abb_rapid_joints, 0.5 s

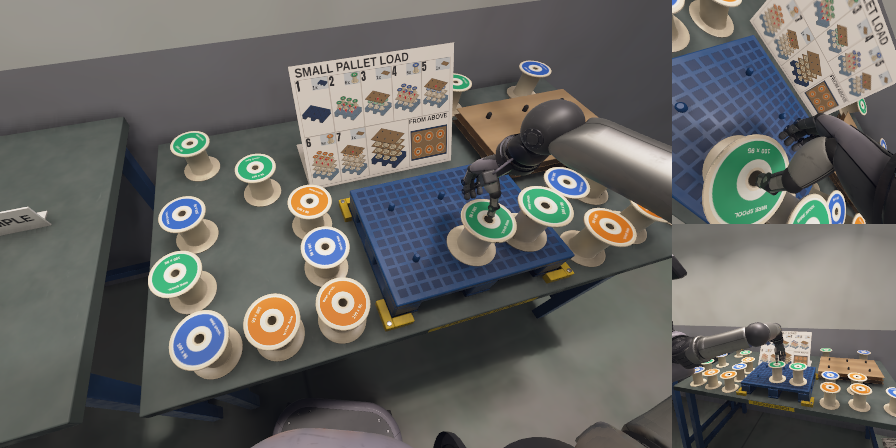R joints 121 60 55 98 -84 -64 14, 508 -245 176, -28 -17 -94, 89 32 -32, 53, tips 13 5 104, 18 71 105, 4 71 105, -11 71 102. Torso joints 712. Base. Camera 123 3 634, 57 4 -82, 7 -100 0
MoveAbsJ [121.1,59.8,55.3,98.3,-84.0,-64.1,13.6], vmax, fine, tool0;
g_MoveTo 53.2;
Set_thumb [12.6,4.9,104.1];
Set_index [17.6,70.7,105.3];
Set_middle [3.7,70.7,105.4];
Set_ring [-10.6,71.4,102.4];
Set_torso [712.4];
Set_base [0.0,0.0,0.0];

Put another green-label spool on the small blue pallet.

MoveAbsJ [123.1,59.7,57.1,97.5,-82.3,-67.7,12.7], vmax, fine, tool0;
g_MoveTo 50.8;
Set_thumb [12.4,7.1,104.1];
Set_index [17.5,70.9,105.3];
Set_middle [3.7,70.8,105.4];
Set_base [0.0,0.1,0.0];
